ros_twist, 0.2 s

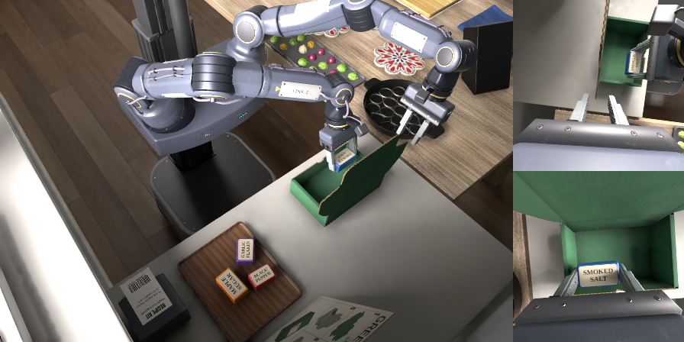R 537 148 82, 31 0 -95, 1 -100 0, 70. L 635 259 200, 2 -32 -95, -100 -5 -1, 35. Base. Camera 957 -467 1034, -46 34 -82, 61 79 -1

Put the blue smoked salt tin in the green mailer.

right_twist: {linear: {x: 0.003, y: 0.012, z: -0.176}, angular: {x: 0.00, y: 0.00, z: 0.00}}
right_gripper: {position: 0.053}
left_twist: {linear: {x: 0.000, y: 0.000, z: 0.000}, angular: {x: 0.00, y: 0.00, z: 0.00}}
left_gripper: {position: 0.035}
cmd_vel: {linear: {x: 0.000, y: 0.000}, angular: {z: 0.00}}
